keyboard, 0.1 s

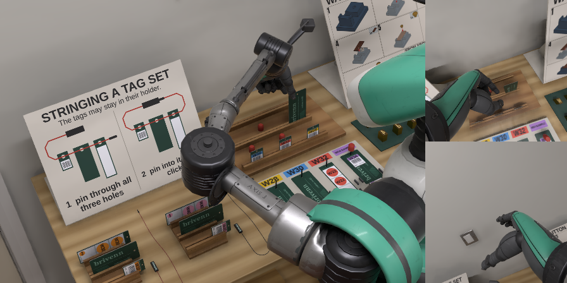R 186 671 1222, -91 34 21, 10 -31 94, 96, tips 15 -12 123, 21 106 124, 4 106 125, -13 107 122, -28 104 102. L 112 986 1199, 41 91 1, 50 -22 -84, 7, tips 15 -31 125, 16 -62 126, 6 -43 74, -10 -40 66, -21 -39 60. Camera 1995, -5 69 73, 100 7 0

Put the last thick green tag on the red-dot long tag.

L> f6 w9 i2 e1 j1
